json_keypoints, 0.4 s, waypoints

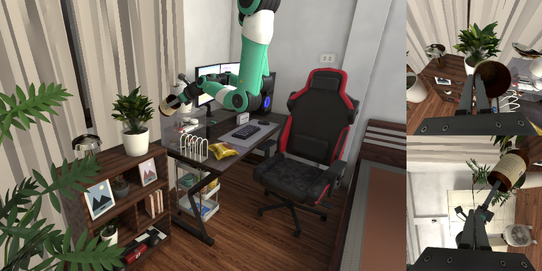R 254 -112 1187, 62 78 -6, -11 1 -99, 2. L 373 -61 1095, 79 -34 -51, -28 -94 20, 5. Base. Camera 46 978 1368, 14 -92 -37, -99 -15 1
{"right": {"points": [179.6, -206.0, 1194.7, 255.5, -112.4, 1198.4, 253.0, -112.1, 1176.4]}, "left": {"points": [278.4, -19.8, 1156.1, 369.8, -72.5, 1097.6, 376.8, -48.9, 1092.6]}, "base": [0.0, 0.0, 0.000]}

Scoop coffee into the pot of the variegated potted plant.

{"right": {"points": [179.3, -206.3, 1194.8, 255.2, -112.9, 1197.6, 252.9, -112.6, 1177.4]}, "left": {"points": [278.2, -20.2, 1156.2, 370.0, -72.1, 1097.7, 376.5, -50.0, 1093.0]}, "base": [2.9, 64.4, 0.234]}
